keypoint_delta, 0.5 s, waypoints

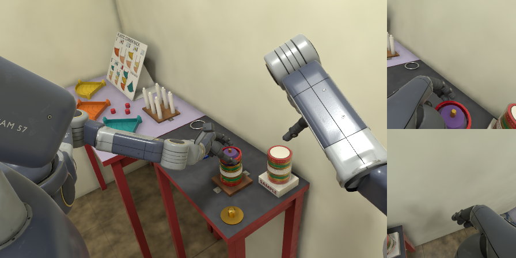R 214 399 507, -15 93 34, 96 21 -16, 96, tips 15 -12 123, 21 106 124, 4 106 125, -13 107 122, -28 104 102. L 47 588 736, 73 67 12, 9 8 -99, 66, tips 15 -5 124, 24 -84 126, 6 -87 126, -10 -41 64, -21 -40 58. Base. Camera 718, -7 55 83, 99 12 0

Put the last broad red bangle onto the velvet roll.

R500500500 L501508500500502492498501506t500504500i500496500m500496500r500500499l500500499 B500500500
